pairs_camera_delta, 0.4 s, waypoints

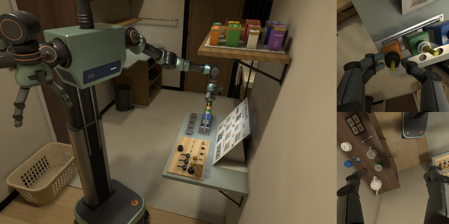R -366 -3 641, -3 86 51, 57 -40 72, 126, tips 0 -75 146, 12 74 147, -12 74 147. L 303 -80 1583, -3 86 50, -65 37 -67, 33, tips 0 25 146, 12 -25 147, -12 -24 146. Base. Camera 882, 3 -86 -51

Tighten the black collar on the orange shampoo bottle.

R: position x=+0 y=+0 z=+0 | L: position x=+1 y=+0 z=+0 rotation rx=+1.4 ry=-44.7 rz=-26.1 grip=+1 thumb thumb_x=+0 thumb_y=-1 thumb_z=+0 index index_x=+0 index_y=+0 index_z=+0 middle middle_x=+0 middle_y=+0 middle_z=+0 | base forward=+0 left=+0 turn_left=+0.0
